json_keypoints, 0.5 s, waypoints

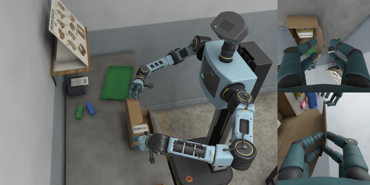R 516 -59 216, 45 89 -3, 8 0 100, 0, tips 19 -6 128, 19 10 130, -19 5 127, -19 -11 130. L 540 236 230, 27 -59 -76, 96 17 21, 28, tips 19 22 131, 19 -22 131, -19 -22 131, -19 22 131. Base. Camera 665 891 1249, -13 -69 -72, -98 20 -1
{"right": {"points": [462.7, -165.8, 219.4, 515.6, -58.5, 205.8, 517.1, -58.6, 225.7], "thumb": [18.6, -6.3, 127.7], "index": [18.6, 9.8, 130.3], "middle": [-18.6, 4.9, 127.2], "ring": [-18.6, -10.6, 130.5]}, "left": {"points": [507.4, 307.4, 321.2, 563.2, 240.2, 235.5, 517.2, 232.1, 225.3], "thumb": [18.5, 21.9, 131.1], "index": [18.6, -22.1, 131.2], "middle": [-18.6, -22.0, 131.3], "ring": [-18.6, 22.0, 131.3]}, "base": [0.0, 0.0, 0.000]}

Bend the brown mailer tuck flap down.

{"right": {"points": [465.6, -165.8, 182.2, 520.6, -58.9, 189.6, 514.1, -58.8, 208.5], "thumb": [18.6, -6.6, 127.8], "index": [18.6, -2.7, 123.9], "middle": [-18.6, 1.3, 125.7], "ring": [-18.6, 1.8, 125.3]}, "left": {"points": [507.7, 307.3, 321.1, 563.4, 240.2, 235.3, 517.6, 232.1, 225.1], "thumb": [18.5, 21.7, 131.2], "index": [18.6, -21.8, 131.5], "middle": [-18.6, -21.7, 131.6], "ring": [-18.6, 22.3, 131.6]}, "base": [0.1, 0.0, 0.000]}
